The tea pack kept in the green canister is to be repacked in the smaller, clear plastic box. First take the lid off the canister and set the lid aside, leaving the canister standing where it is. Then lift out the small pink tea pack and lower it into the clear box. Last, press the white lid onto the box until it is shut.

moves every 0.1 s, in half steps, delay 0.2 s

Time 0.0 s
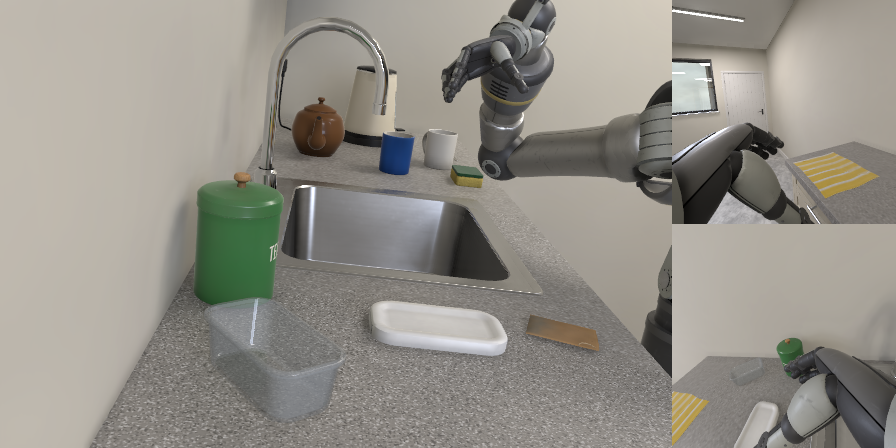C517 R556521496508558419400509497081t513490603i518589604m503590605r489590602l476588586e587559576 L667518433430567474504540592081t513510603i518411604m503410605r489410602l476412586e766530436

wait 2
Ri501500500r500491501l500498501
Rm501500500r500464495l502480506
Ri502500500m502500500r502446473l505455497
Rr502456456l506448473
Rl504466460
hold
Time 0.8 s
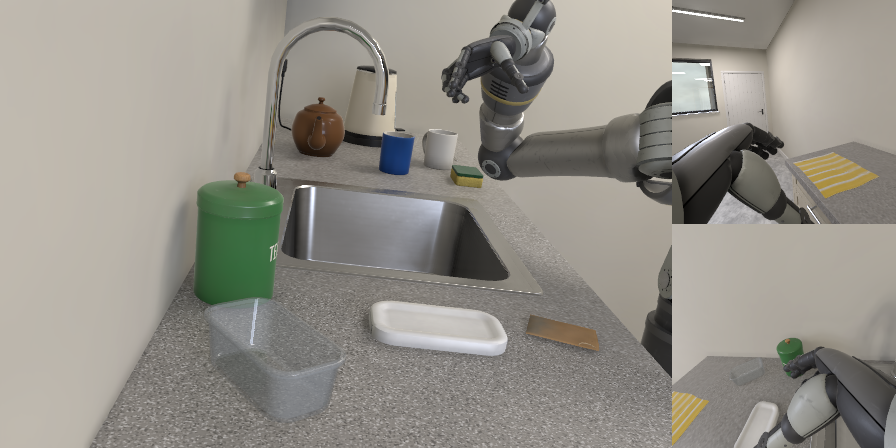C517 R556521496508558419400509497081t513490603i519589604m505590605r490543588l479555589e587559576 L667518433430567474504540592081t513510603i518411604m503410605r489410602l476412586e766530436

Rl500500487
Ri500499501r500500495l500501495
R490502497500504500500t500503501i500494501m500496500
R476506490502512501500t500507501i500490501m500493500
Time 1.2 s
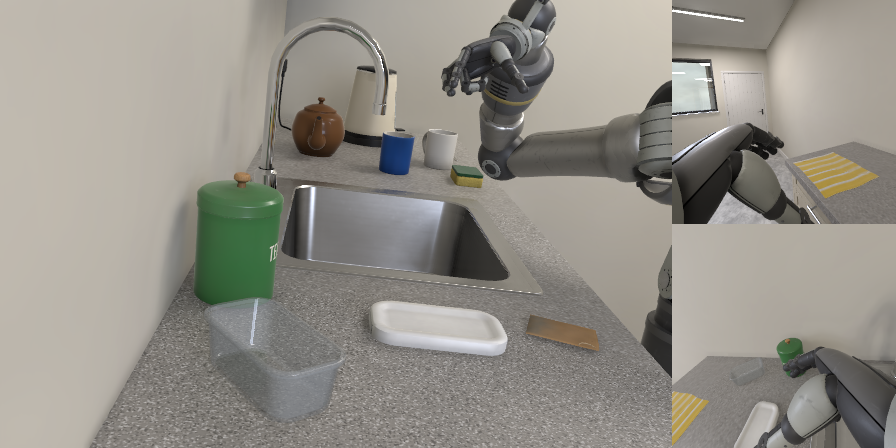C517 R556521496508558419400509497081t513489603i520589604m505590605r491533559l482532552e587559576 L667518433430567474504540592081t513510603i518411604m503410605r489410602l476412586e766530436

R458512482504522502500t500510501i500489500m500490500
R444518477504530500500t500511500m500489500
R434520474504534500500t500511500i500494499m500489500
R429520471505536503500t500511500i500493500m500489500e464474478
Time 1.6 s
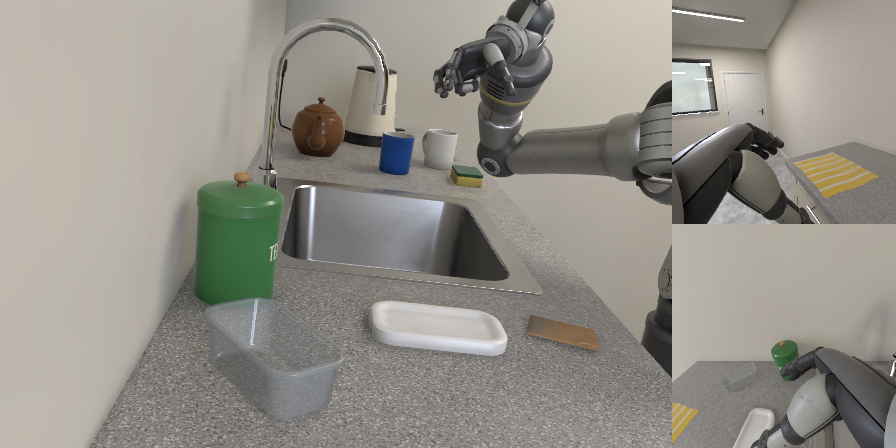C517 R549523493498560420401509509069t513498605i520577606m505581605r491533555l482533550e585556576 L667518433430567474504540592081t513510603i518411604m503410605r489410602l476412586e766530436

R429520471505536503500t500511500i500490500m500489500e453486461
R430520470504536500500t500505500i500498500m500498500e450484458
R430520470504536500500t501518497i500492499m500493498r500501498l501500499e454474459
R429520471505536503500t500501500i500498500m500498500r500501500l501500500e453482452
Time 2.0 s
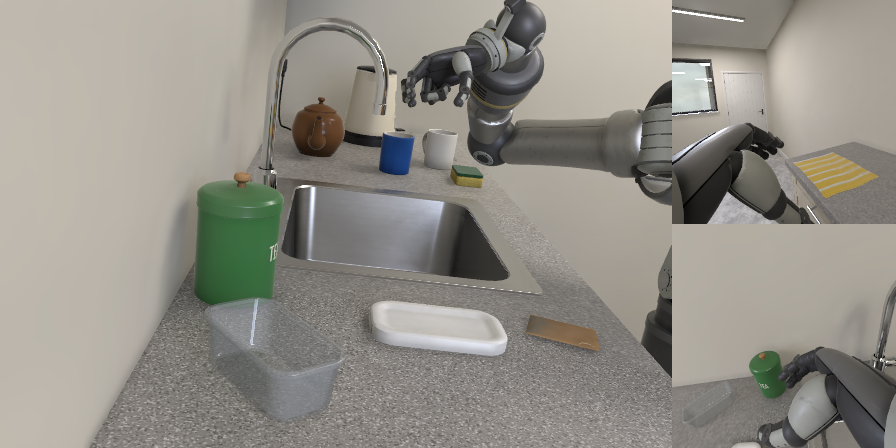C517 R533527487478562425406507534045t513511605i520568605m505568605r491533555l482533550e576551569 L667518433430567474504540592081t513510603i518411604m503410605r489410602l476412586e766530436

R429520471505536503500t500501500i500496500m500496500e452486445
R428520469505536503500t500509499i500494500m500494500r501500500
R428520469506538501500t500499500i500499500m500499500r500500501l500500501e456480442
R429520471506538501500e457488432
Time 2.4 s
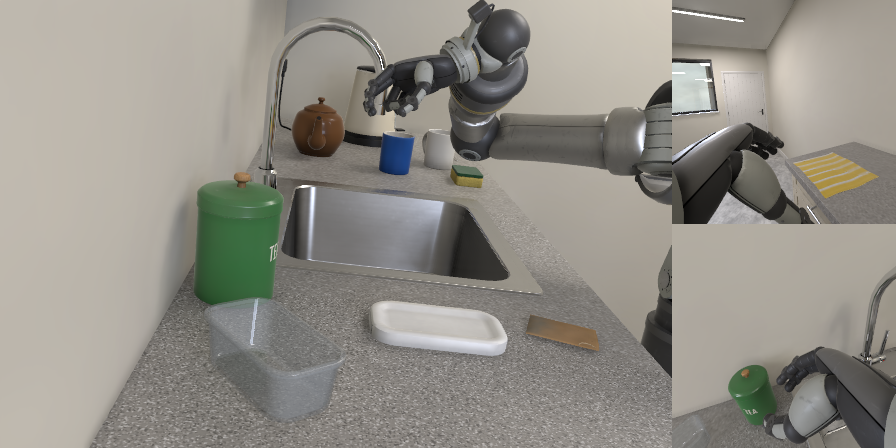C517 R517532481459565436419505558036t513516604i520564605m505565605r491534555l482533550e566547559 L667518433430567474504540592081t513510603i518411604m503410605r489410602l476412586e766530437

R428520469504536502500
R430520470504534502500
R439518474504528502500e474492438
R450514480504516502500e482500452
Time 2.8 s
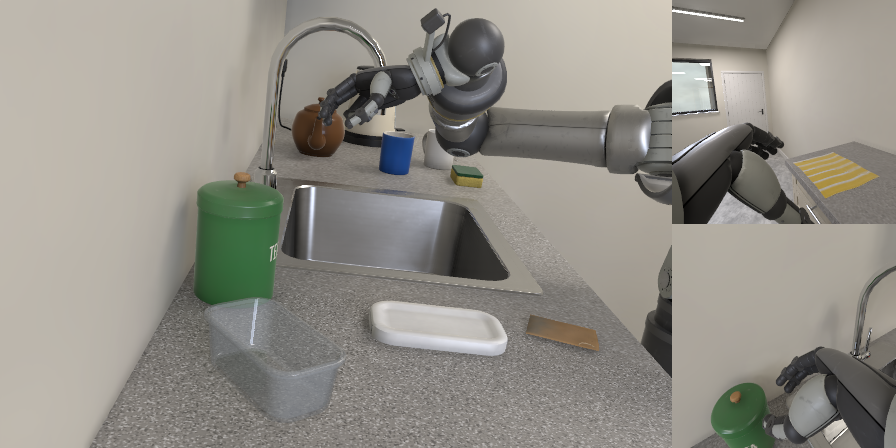C517 R501536475443566452437502578035t513516604i520563605m505564605r492534556l482533550e557543544 L667518433430567474504540592081t513510603i518411604m503410605r489410602l476412586e766530437

R466510487502506501500
R485504494500502500500
hold
hold
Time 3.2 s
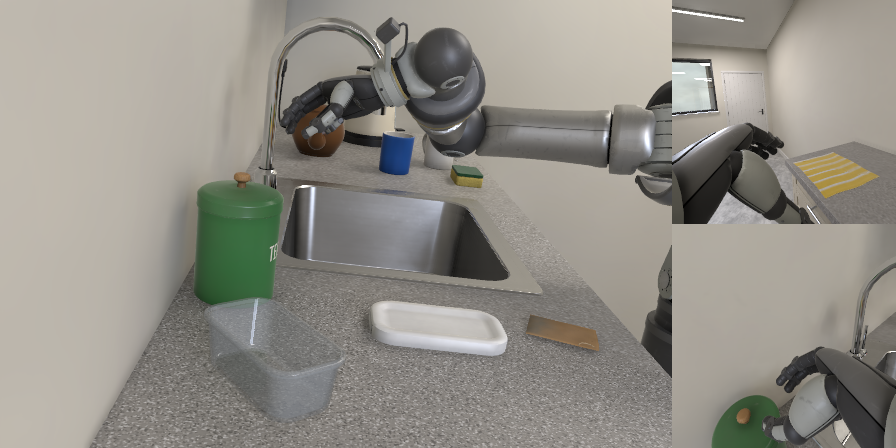C517 R491539471437567460446500584036t513515604i520564605m505564605r492534556l482533550e555543537 L667518433430567474504540592081t513510603i518411604m503410605r489410602l476412586e766530436

R498502499
R486514492
R470530484
R458542477
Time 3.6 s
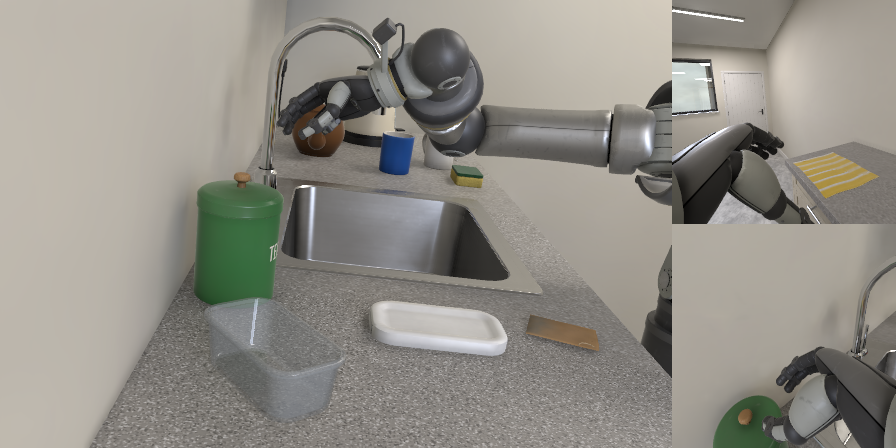C517 R491539471437567460446500584036t513515604i520564605m505564605r492534556l482533550e555543537 L667518433430567474504540592081t513510603i518411604m503410605r489410602l476412586e766530436

R452546475e494508474
R457542475
R466536479
R474528484
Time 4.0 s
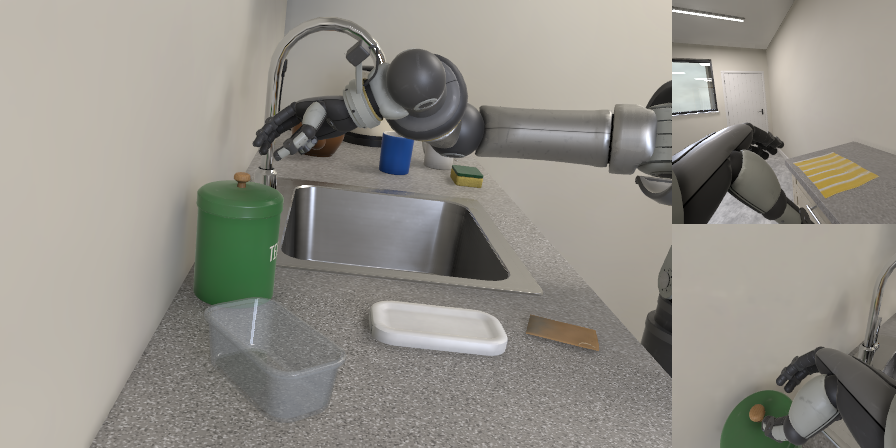C517 R482548466437567460446500584036t513515604i520564605m505564605r492534556l482533550e553544532 L667518433430567474504540592081t513510603i518411604m503410605r489410602l476412586e766530436

R481520490
R489512494
hold
hold
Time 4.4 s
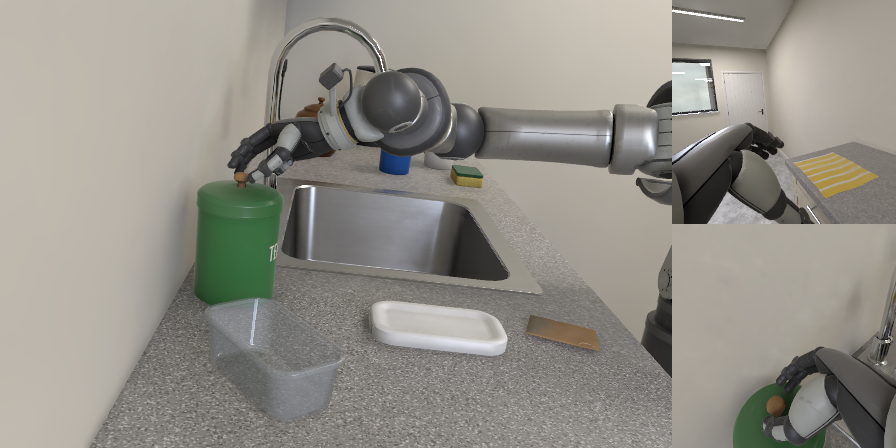C517 R477554463437567460446500584036t513515604i520564605m505564605r492534556l482533550e553543529 L667518433430567474504540592081t513510603i518411604m503410605r489410602l476412586e766530436

Rt500501500i500499500m500499500
Rt500504500i500495500m500496500
hold
Ri500495500m500496500
Rt500503500i500495500m500496500
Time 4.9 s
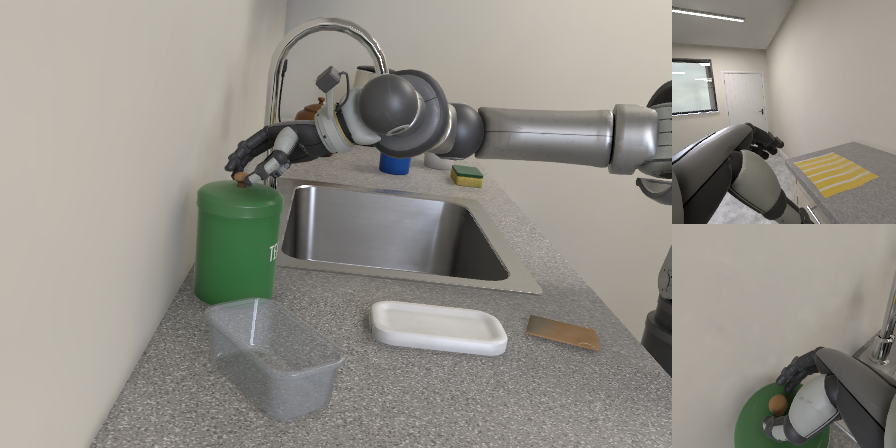C517 R476554463437567460446500584031t513517604i520561605m505562605r492534556l482533550e553543529 L667518433430567474504540592081t513510603i518411604m503410605r489410602l476412586e766530436

Rt500503500i500495500m500496500
Ri500495500m500496500
Rt500503500i500495500m500496500
Rt500503500i500495500m500496500
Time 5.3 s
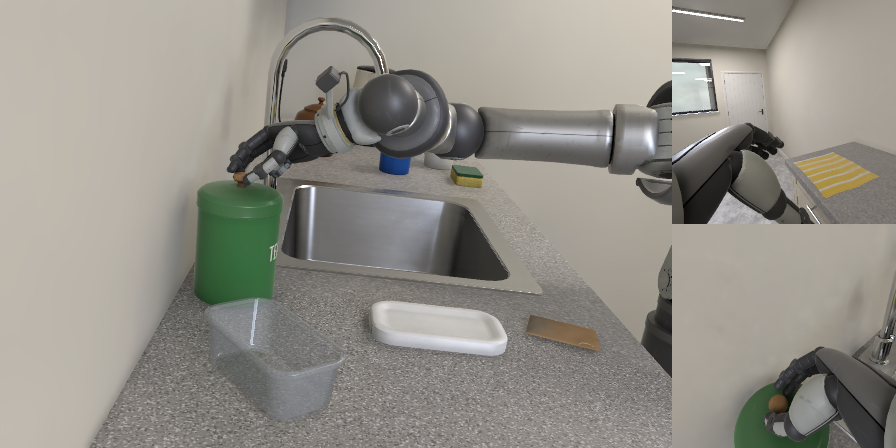C517 R477554463437567460446500584023t513521604i520555605m505557605r492534556l482533550e553543529 L667518433430567474504540592081t513510603i518411604m503410605r489410602l476412586e766530436

Rt500503500i500495500m500496500
Rt500499500i500495500m500496500
Ri500495500m500496500
Rt500503499i500498499m500499499
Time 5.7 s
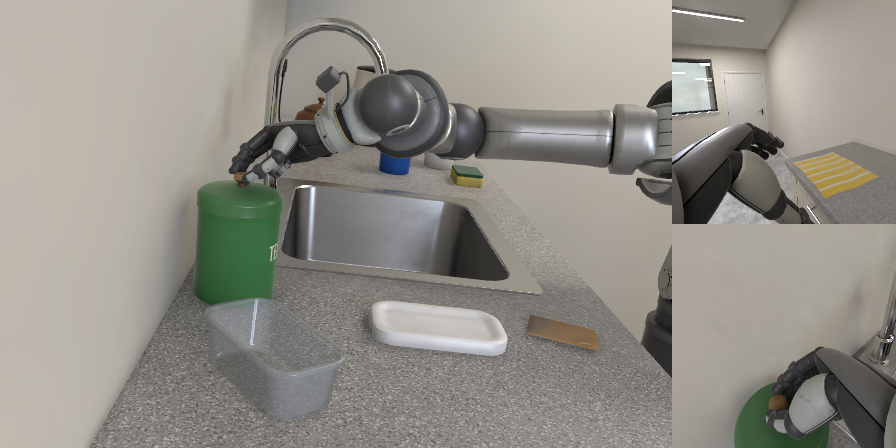C517 R477554463437567460446500584016t513523604i520550606m505552605r492534556l482533550e553543529 L667518433430567474504540592081t513510603i518411604m503410605r489410602l476412586e766530436

R501500498t500511498i499497499m500498499r500500498l500500498
Rt501517496i499496498m500496498
Ri499494498m500495498r500500497
Rt501515496i498492497m500493497l501500498
Rm500492497r500500498
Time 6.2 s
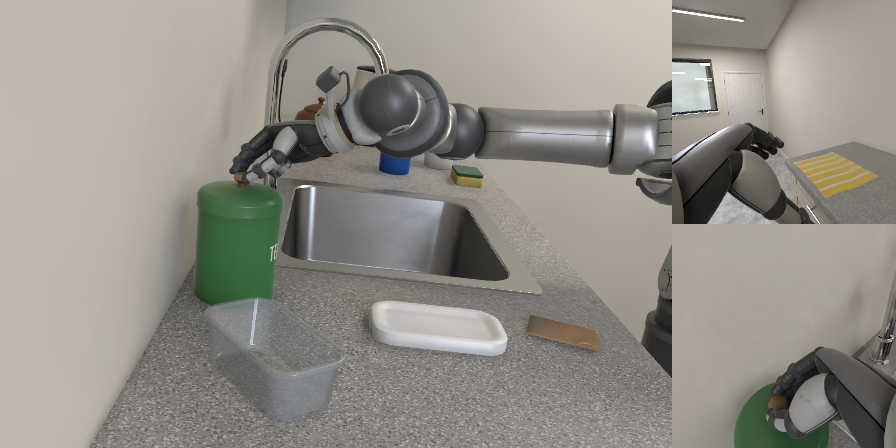C517 R477554463437567460446500584013t513525604i520548606m505552605r492534554l482533549e553543529 L667518433430567474504540592081t513510603i518411604m503410605r489410602l476412586e766530436

Ri498492497r500500498l501500498
Rr500500498l500500498
hold
R500498500r500500498l500500498
R500488500
R500474500
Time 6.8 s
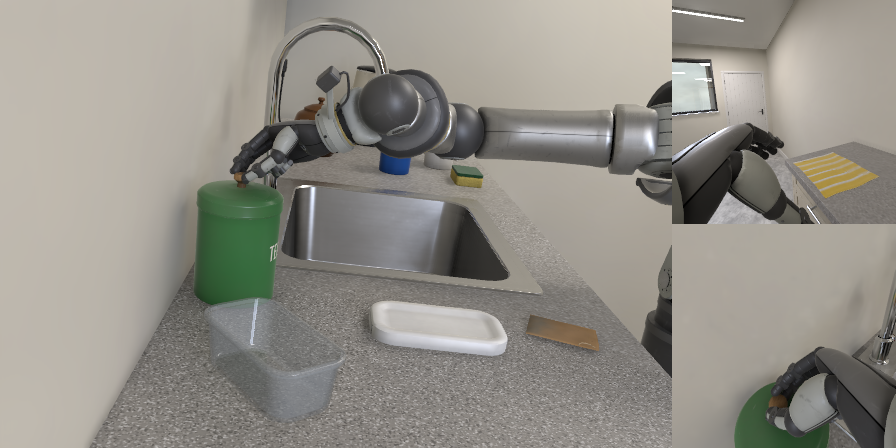C517 R477554463437567460446500584012t513525604i520548605m506551605r492534551l482533545e553543529 L667518433430567474504540592081t513510603i518411604m503410605r489410602l476412586e766530436

R500464500r500501498l500501498
R500458500
R500458500
R500462500
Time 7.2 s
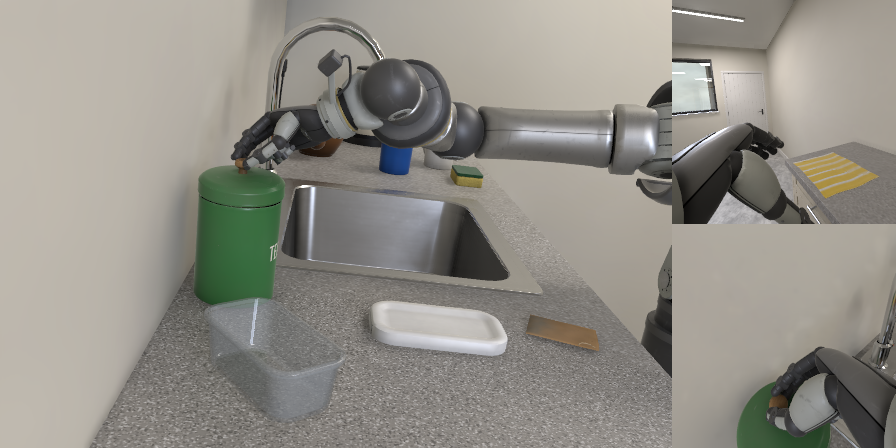C517 R477547463438567460446500584012t513525604i520548605m506551605r492534548l482534543e552543527 L667518433430567474504540592081t513510603i518411604m503410605r489410602l476412586e766530436

R500478500r500501499l500501500
R500492500
hold
hold
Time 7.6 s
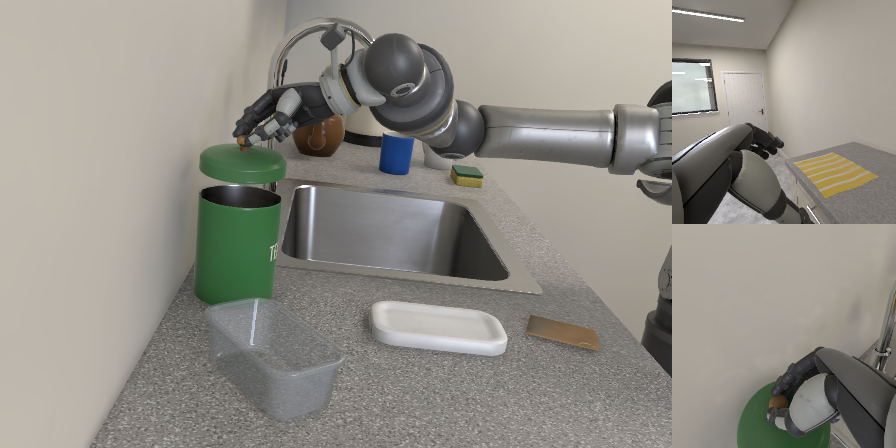C517 R477542463437567460446500584012t513525604i520547605m506551605r492535547l482535543e552542526 L667518433430567474504540592081t513510603i518411604m503410605r489410602l476412586e766530436

R523500508
R548500516e506506531
R573500525497500501500
R590502532
R599506535497502501500
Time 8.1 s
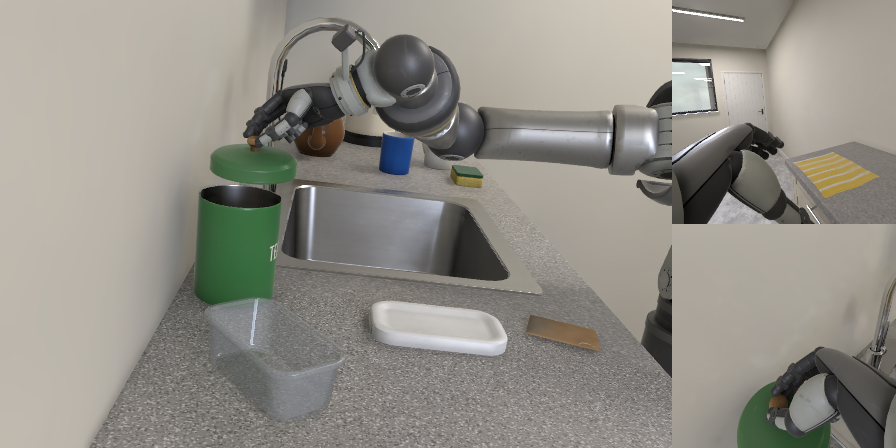C517 R483542465437567460446500584012t513525604i520547605m506551605r492535547l482535543e553544532 L667518433430567474504540592081t513510603i518411604m503410605r489410602l476412586e766530436

R598516532496502498500e519524549
R579546526496500498500e521522545
R555576520498500499500e523524546
R528598511497500501500e522526535
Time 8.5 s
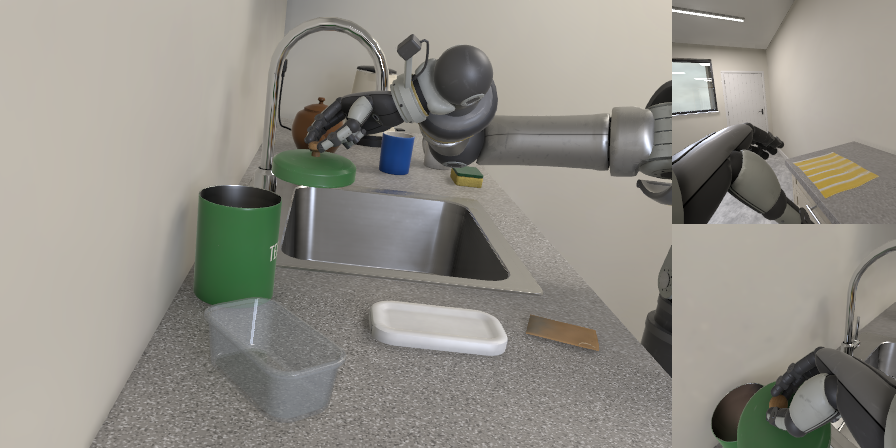C517 R504544472437565458446502584012t513525604i520547605m506551605r492535547l482535543e558549542 L667518433430567474504539592081t513510603i518411604m503410605r489410602l476412586e766530436

R510606503e519522528
R503608499498500499500e514514521
R500600500t503515495m499492496r499501499
R499582502e510522507
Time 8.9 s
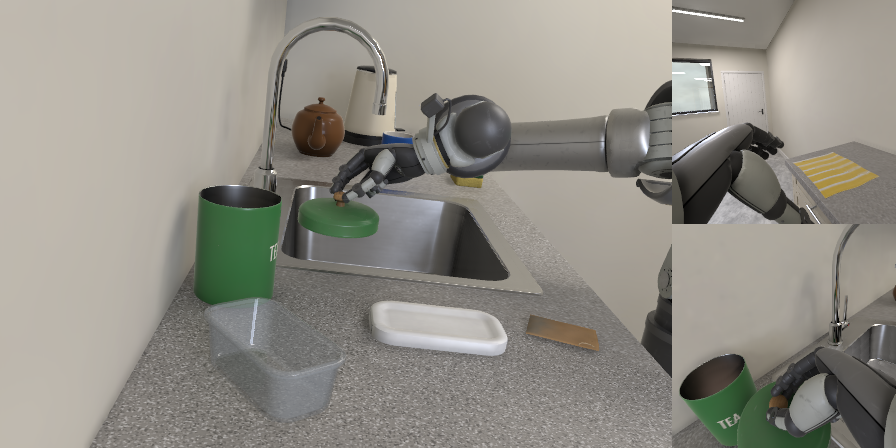C517 R509565474436564457446503584012t513525604i520547605m506551605r492535547l482535543e562554549 L667518433430567474504539592081t513510603i518411604m503410605r489410602l476412586e766530436

R500562500e511532501
R501542498e509528500
R500528500e504514500
R501514503e501502498
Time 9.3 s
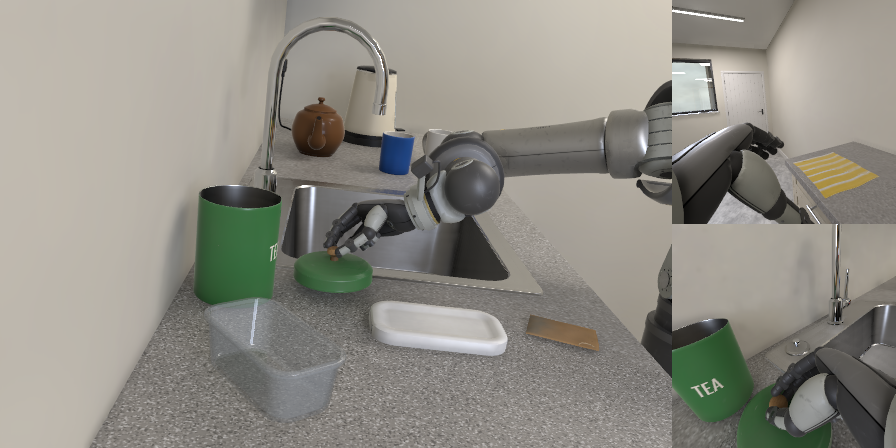C517 R509582474437564457447504584011t514525604i520547605m505551605r491536547l482535543e564559550 L667518433430567474504539592081t513510603i518411604m503410605r489410602l476412586e766530436

Rt501511497i499495498m500495498
Rt500504499i500498499m500498499
Rt500499500i500501500m500501500
hold
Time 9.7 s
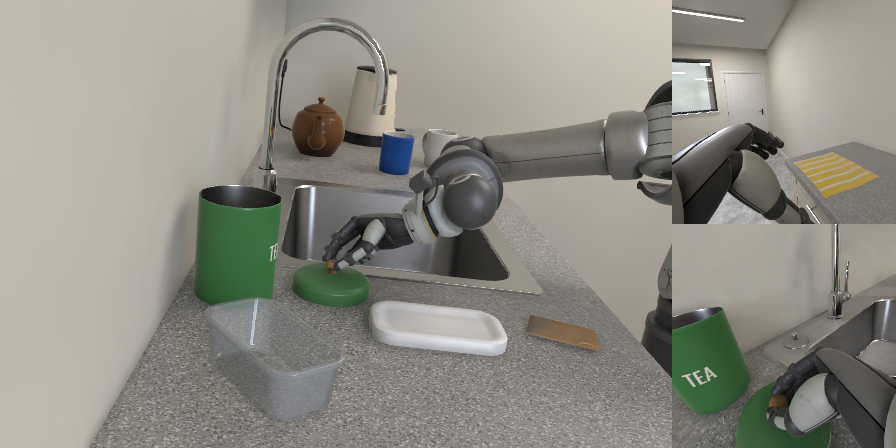C517 R509584474436564457447503584012t514525604i520548605m505551605r491536547l482535543e564560550 L667518433430567474504539592081t513510603i518411604m503410605r489410602l476412586e766530436

Rm500501500
Rt501500500i500501500m500501500
Rt500497500i500503500m500503500
Rt500493500i500509500m500508500r500499502l500499502
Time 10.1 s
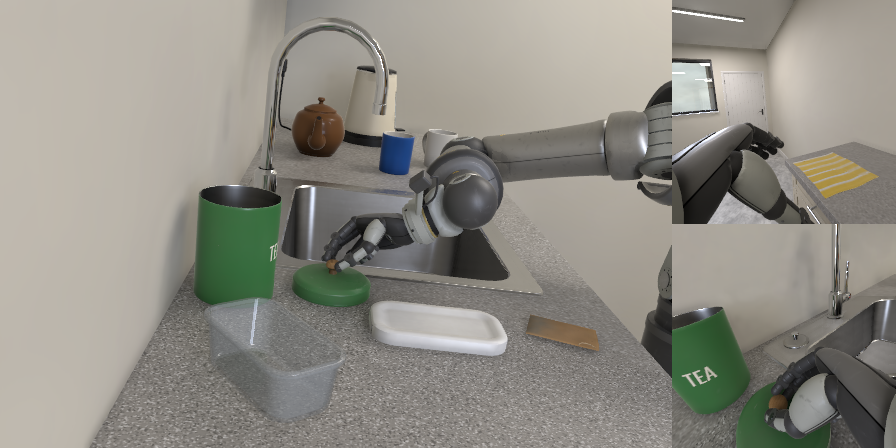C517 R509584474437564457447504584015t514523604i520549606m505552605r491536547l482535543e564560550 L667518433430567474504540592081t513510603i518411604m503410605r489410602l476412586e766530436

Rt499491500i499514499m500510500r500499503l500498503
Rt499494500i500511500r500498506l501498505
Rt499498500i500506500l500500503
Rt500501500r500500503l500500503
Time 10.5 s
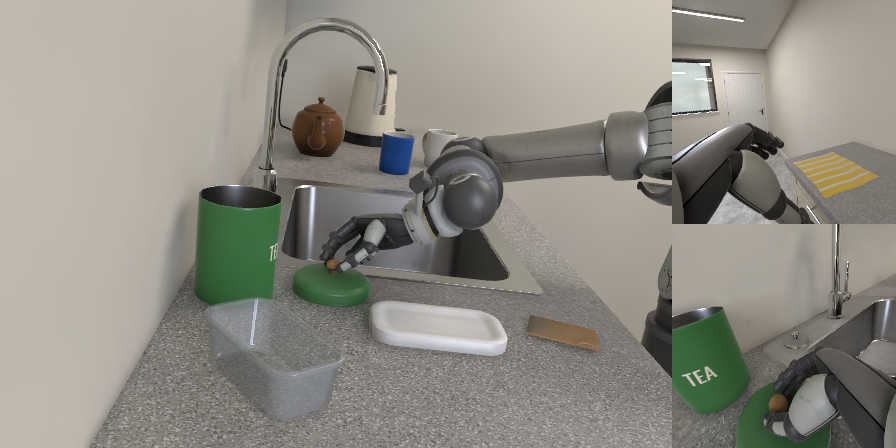C517 R509584474437564457447504584032t513516604i520560605m505561605r491535549l481534545e564560550 L667518433430567474504540592081t513510603i518411604m503410605r489410602l476412586e766530436

Rt500501500r500500502
hold
Rr500500502l501500501
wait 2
R504480505t500496500i500504500m500504500l500500501
R510458507503496499500t500493500i500507500m500507500r500499501
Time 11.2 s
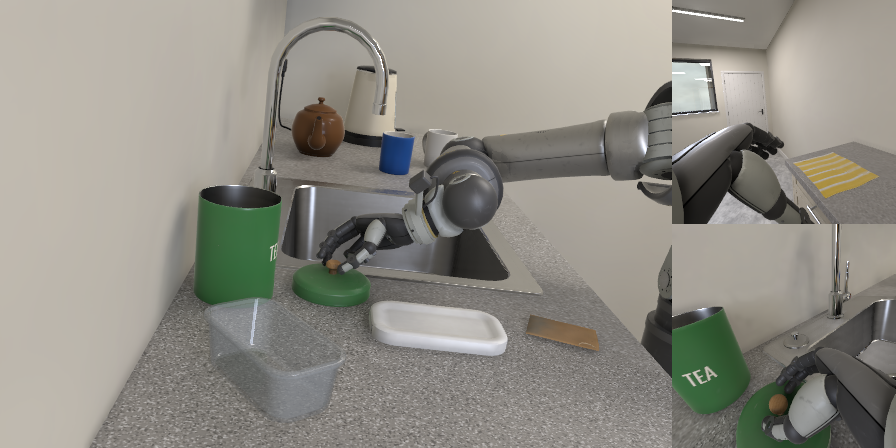C517 R509584474437564457447504584035t513516604i520563605m505563605r491534555l482533549e564560550 L667518433430567474504540592081t513510603i518411604m503410605r489410602l476412586e766530436

R508444506512486495500t500490500i500510500m500510500
R501442503518478492500t500489500i500511500m500511500e498476512
R493442501522474489500t500488500i500511500m500511500e495472509
R488442498524472488500t500488500i500511500m500511500e492470502
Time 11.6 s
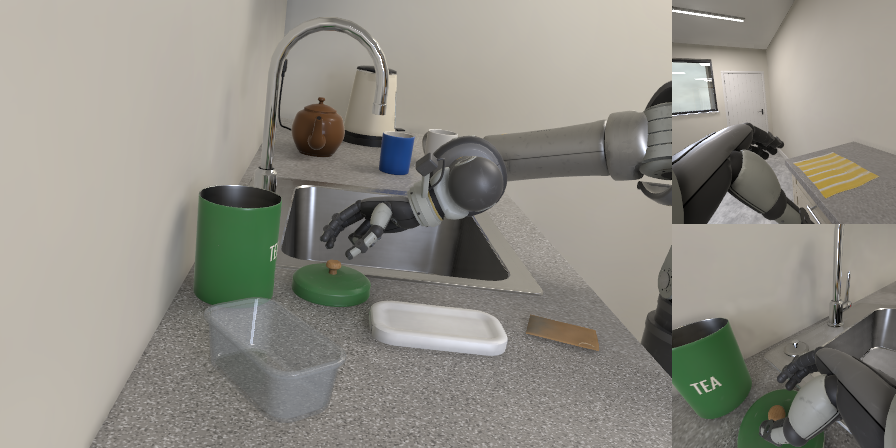C517 R511575475441568457441500581050t513508605i520571605m505571605r491534556l482533550e564557552 L667518433430567474504540592081t513510603i518411604m503410605r489410602l476412586e766530436

R485442494524470488500t500488499i500508500m500511500
R482442491524470490500t500491499i500509499m500510500
R478444490524470490500
R473446490524472488500
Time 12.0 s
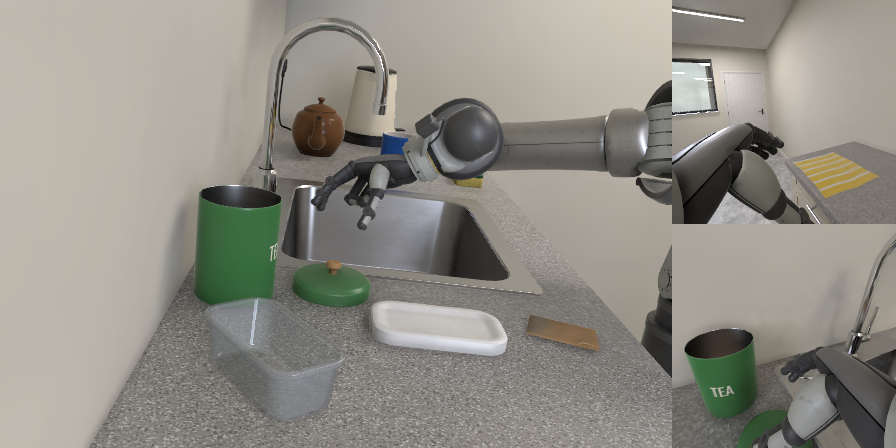C517 R508563475457580459425494566079t513493604i520584605m505585605r491533556l482533550e562552551 L667518433430567474504539592081t513510603i518411604m503410605r489410602l476412586e766530436

R468452488524472488500
R462456486524472490500e481468472
R456462485524472490500
R454466484524470490500e481482456
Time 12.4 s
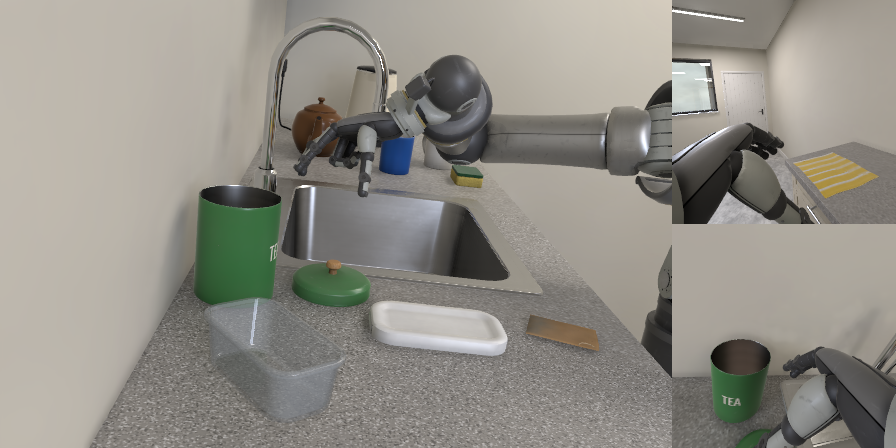C517 R503553472472590466412490547081t513490603i520589604m505589605r491533556l482533550e558546545 L667518433430567474504540592081t513510603i518411604m503410605r489410602l476412586e766530436

R450472483524470490500e479486446
R447478481524472490500e480482444
R446482482524472490500
R445486484524472490500
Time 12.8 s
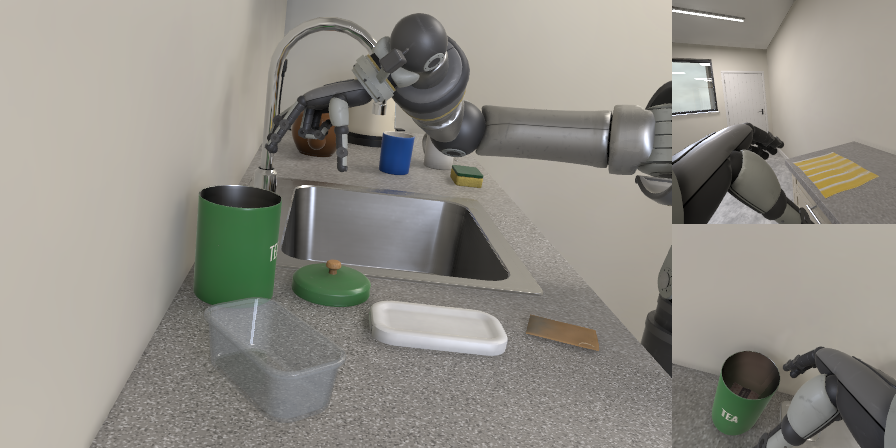C517 R493546469486597478404492525081t513490603i520589604m505590605r491533556l482533550e554542535 L667518433430567474504539592081t513510603i518411604m503410605r489410602l476412586e766530436

R443490479524472490500
R445492480524472490500
R449492484517480493500
R456494488511490497500
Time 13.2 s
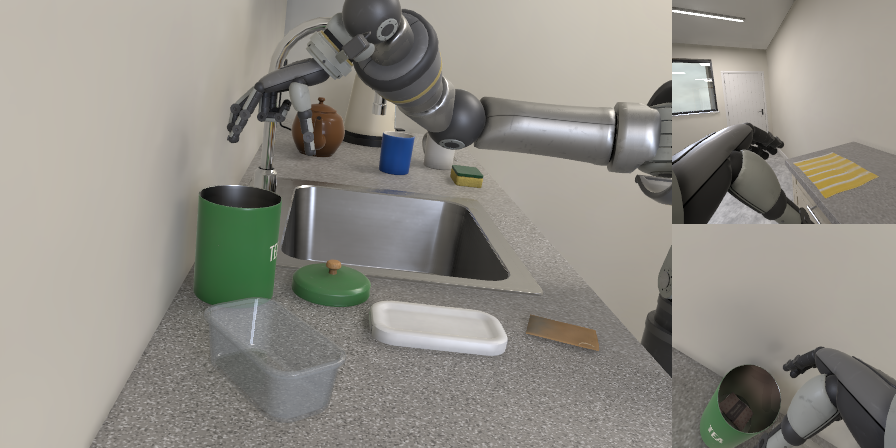C517 R481543465497600493400498503081t513490603i520589604m505590605r491533556l482533550e551535520 L667518433430567474504540592081t513510603i518411604m503410605r489410602l476412586e766530436

R474496493504496500500
hold
hold
hold
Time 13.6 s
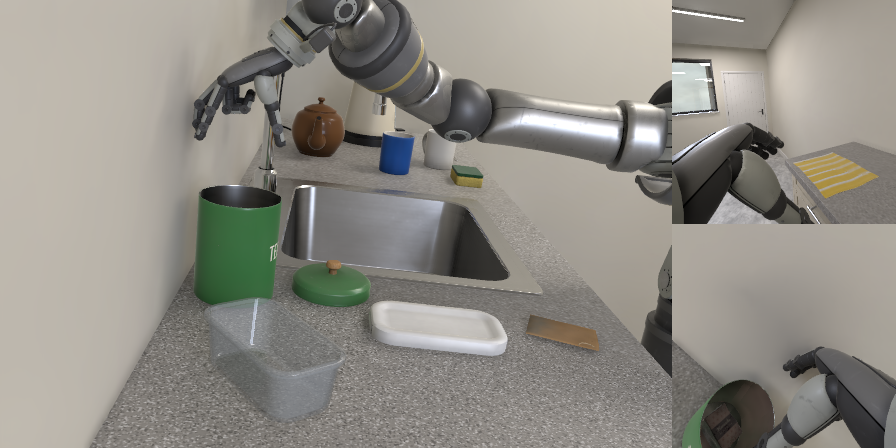C517 R474542463500600500400500496081t513490603i520589604m505590605r491533556l482533550e551532513 L667518433430567474504540592081t513510603i518411604m503410605r489410602l476412586e766530436

hold
Ri499500500m500494500
Ri497500500m499472496
Ri494500500m499453478
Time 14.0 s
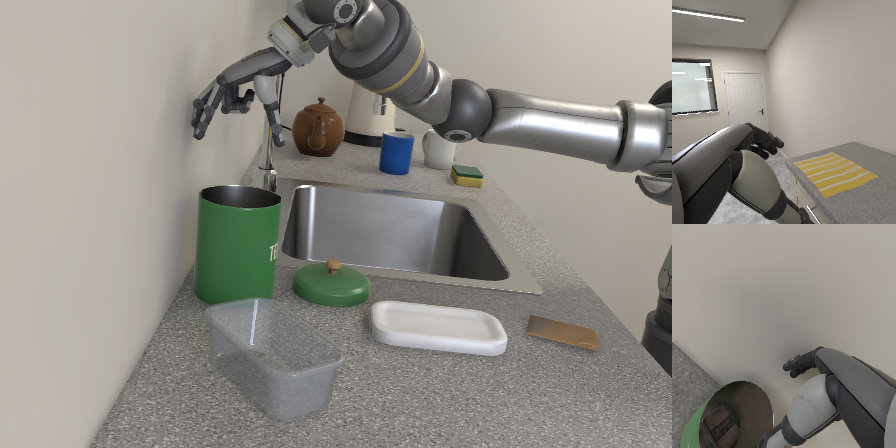C517 R474542464500600500400500496081t513490603i520589604m505588605r491533556l482533550e551533513 L667518433430567474504540592081t513510603i518411604m503410605r489410602l476412586e766530436

Ri494500500m500456463
Rm502475466
Rm501492480
Rm500498493
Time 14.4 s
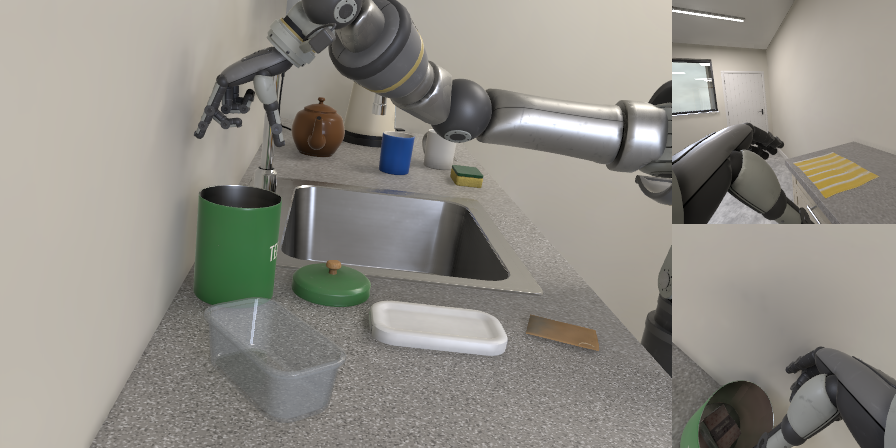C517 R474542464500600500400500496061t513490603i514588604m505538572r491533556l482533550e551533513 L667518433430567474504540592081t513510603i518411604m503410605r489410602l476412586e766530436

Rm500499495
Rm500500496
hold
hold
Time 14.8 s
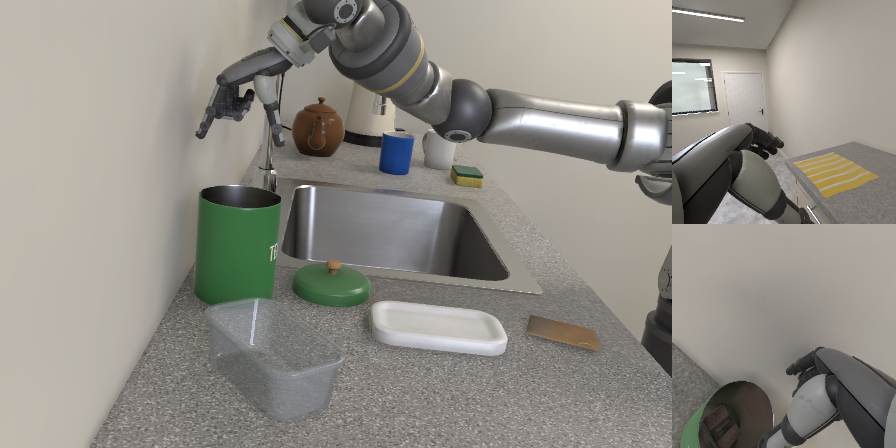C517 R474542464500600500400500496060t513490603i513588604m505536563r491533556l482533550e551533513 L667518433430567474504540592081t513510603i518411604m503410605r489410602l476412586e766530436

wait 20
R501510498500504500500t500505501i500499500
R504520497501510498500t500508501i500495501
R504524497499514497500t500511501i500493501
R504524497499514497500t500511500i500492500
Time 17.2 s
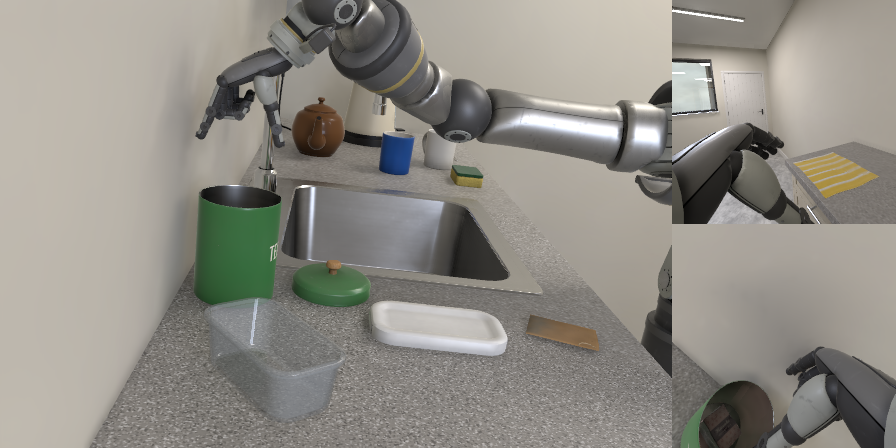C517 R474543463500600500400500498056t513492604i513586605m505537562r491533556l482533550e551533513 L667518433430567474504540592081t513510603i518411604m503410605r489410602l476412586e766530436

R504524497499514497500t500511500i500494499
R505522496500514500500t500504500
R505522496500514500500t500504500i500495499
R505524496501512498500t500506500i500499500r500500499
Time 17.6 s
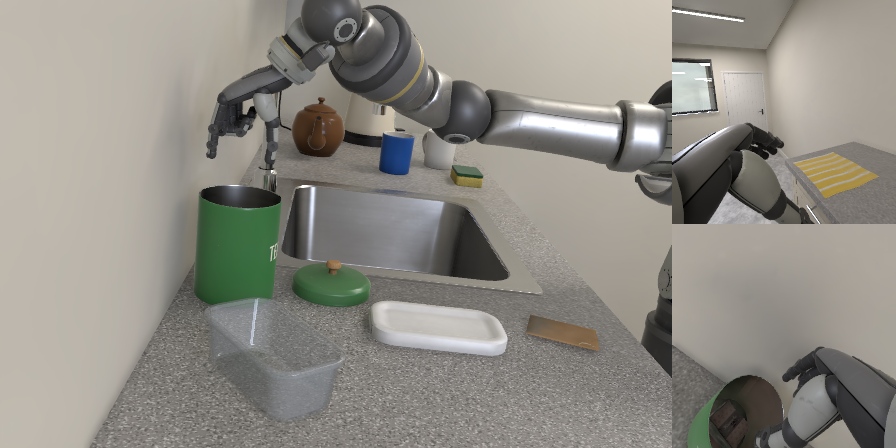C517 R475549463502600500400502509037t513506604i513574606m505537562r491533556l482533550e551533513 L667518433430567474504540592081t513510603i518411604m503410605r489410602l476412586e766530436

R505524496499512497500t499500500i499500500
R505522496499512497500t499501500i499498500
R505522496501512498500t500503500i500494500l501500499
R505522496501510498500t500501500i500501500l501500500
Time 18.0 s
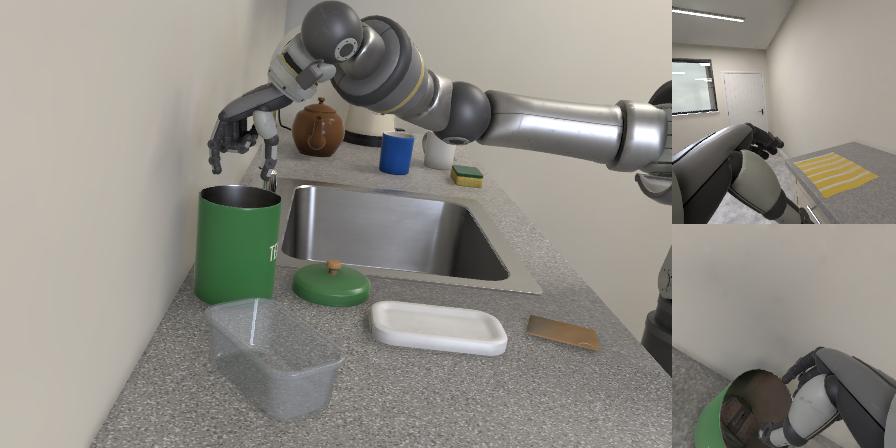C517 R476554462503600499402503518033t513509605i513573606m505537562r491533555l482533550e550534513 L667518433430567474504540592081t513510603i518411604m503410605r489410602l476412586e766530436

R503514499i500500499
Rt500498500i500501500r500500501
Ri500499500
hold
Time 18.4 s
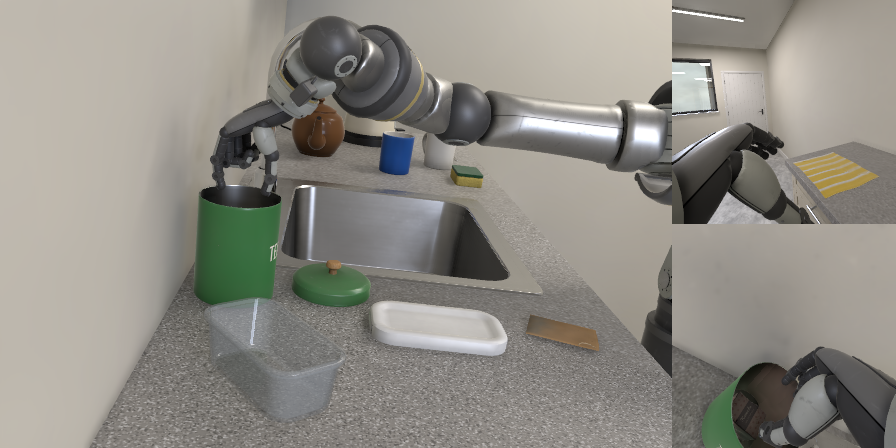C517 R477557461504600500403504524031t513510605i513571605m505537562r491533555l482533550e550534513 L667518433430567474504540592081t513510603i518411604m503410605r489410602l476412586e766530436

R501502498
R501518498
R500534500
R498544499e499512511
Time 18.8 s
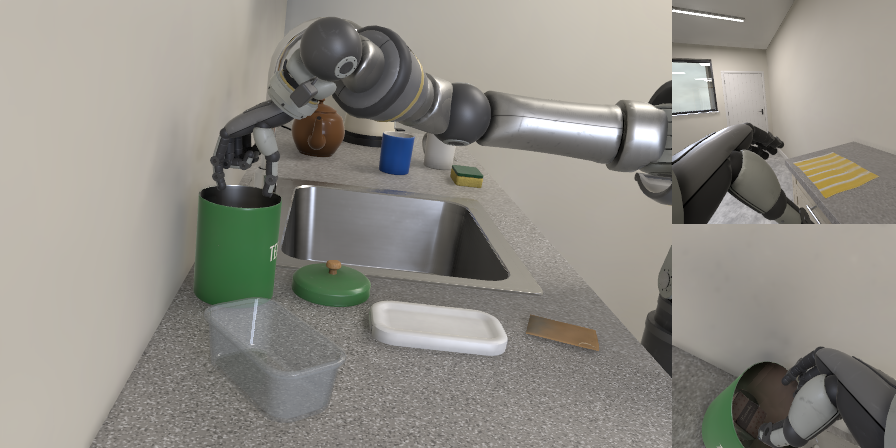C517 R477559461504600500403504523032t513509605i513570606m505537562r491533556l482533550e550534513 L667518433430567474504540592081t513510603i518411604m503410605r489410602l476412586e766530436

R498548499e499516511
R500548500e501514512
R500548500e501510512
R500546500
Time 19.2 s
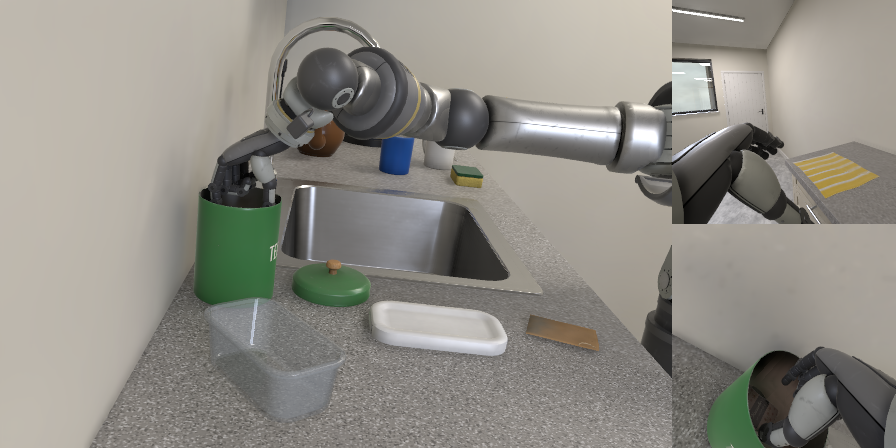C517 R477569461504600500403504524032t513509605i513570606m505537562r491533556l482533550e551537515 L667518433430567474504539592081t513510603i518411604m503410605r489410602l476412586e766530436

R500544500
R500536500
R500528500
R500524500
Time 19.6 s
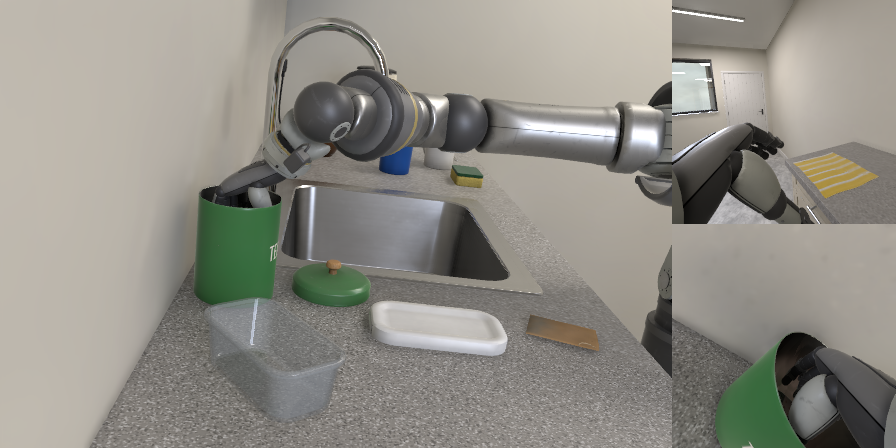C517 R477578461504600500403504524032t513509605i513570606m505537562r491533556l482533550e551538516 L667518433430567474504540592081t513510603i518411604m503410605r489410602l476412586e766530436

R500522500
R500514500
hold
hold
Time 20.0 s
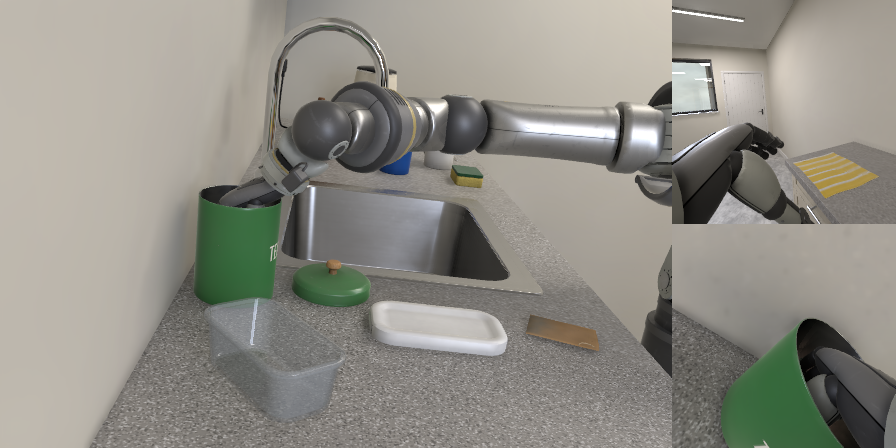C517 R477582461504600500403504524032t513509605i513570606m505537562r491533556l482533550e551538516 L667518433430567474504540592081t513510603i518411604m503410605r489410602l476412586e766530436

Rt500501500i500499500
Rt500505500i500495500
hold
Rt500505500i500495500
Rt500504500i500495500
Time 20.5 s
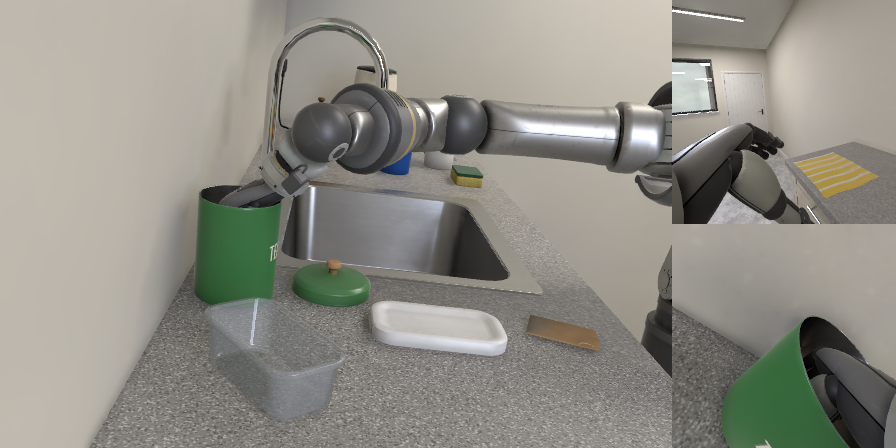C517 R477582461504600500403504524027t513512605i513567606m505537562r491533556l482533550e551538516 L667518433430567474504540592081t513510603i518411604m503410605r489410602l476412586e766530436

Rt500504500i500495500
Rt500501500i500498500
Rt500504499i500495499m500500499r500501498l500500499
Rm500500498r500500498l500500498
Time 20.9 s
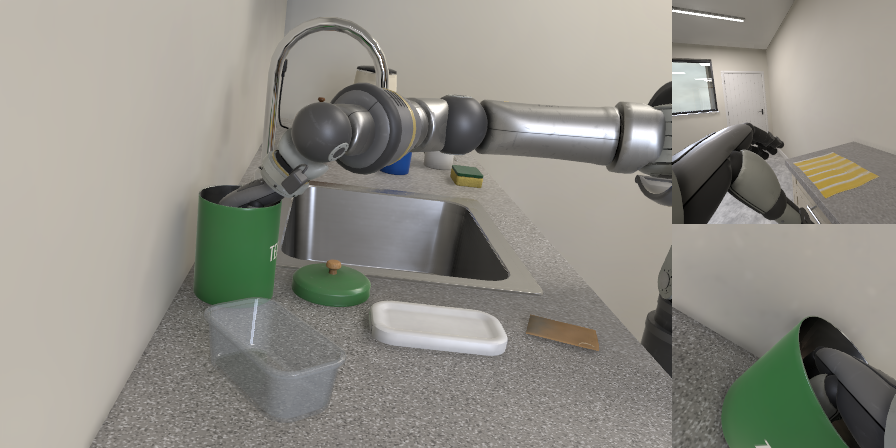C517 R477582461504600500403504524022t513515605i513563606m505536562r491533556l482533550e551538516 L667518433430567474504540592081t513510603i518411604m503410605r489410602l476412586e766530436

Rm500500497r500500497
Rt500503500i500496500r500500498l500500498
hold
Rm500500499r500501499
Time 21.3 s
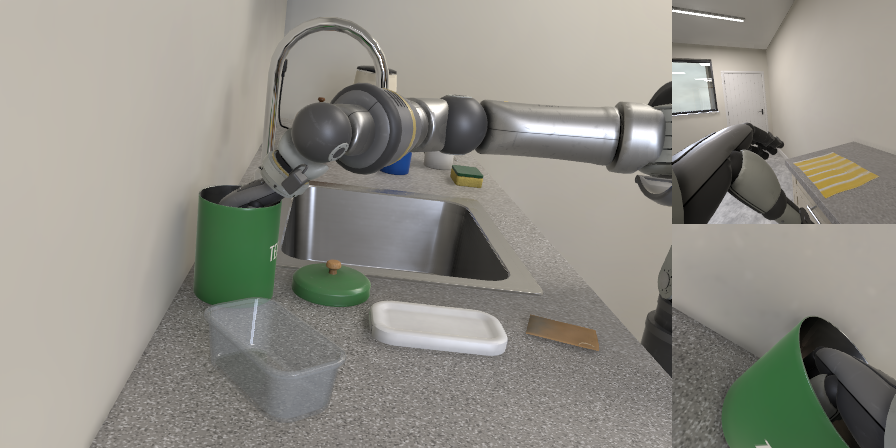C517 R477582461504600500403504524018t513517604i513560605m505536559r491534553l482533548e551538516 L667518433430567474504540592081t513510603i518411604m503410605r489410602l476412586e766530436

Rt500503500i500496500
R500494500i500497500
R500480500t500502500m500500501
R500462500t500502500r500500501
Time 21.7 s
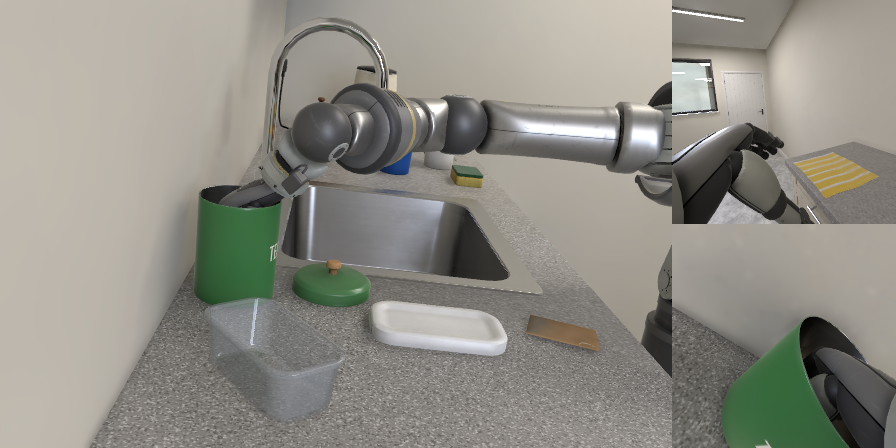C517 R477582461504600500403504524017t513518604i512559606m505536558r492534552l482533547e551538516 L667518433430567474504540592081t513510603i518411604m503410605r489410602l476412586e766530436

R500448500t500502500m500500502l500500501
R500440500
R500434500r500500501
R500430500
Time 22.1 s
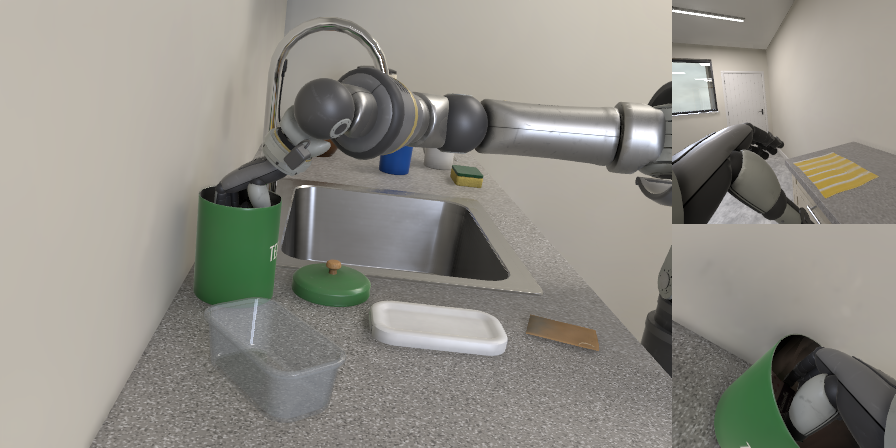C517 R477572461504600499403504523016t513519605i512559606m505536560r492534553l482533548e551538516 L667518433430567474504540592081t513510603i518411604m503410605r489410602l476412586e766530436

R501430498m500500501l501500501
R501430498r500500501
R500432500
R500436500
